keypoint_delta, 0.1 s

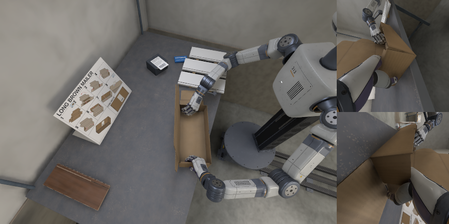R 106 962 574, -67 74 2, -3 0 -100, 21, tips 15 28 124, 21 65 125, 4 62 125, -12 60 122, -27 61 109. L 117 953 220, -52 84 16, -11 12 -99, 12, tips 15 -40 124, 21 -67 125, 4 -66 125, -13 -66 121, -28 -66 109. Base. Camera 982, 0 86 50, 100 0 0

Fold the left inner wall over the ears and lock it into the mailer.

R499500499500500495500500504t500502500i500501500m500500500r499504500l500505500 L500501500501498511498501488t499496499i500502500m500502499r500500500l500500500 B500500500
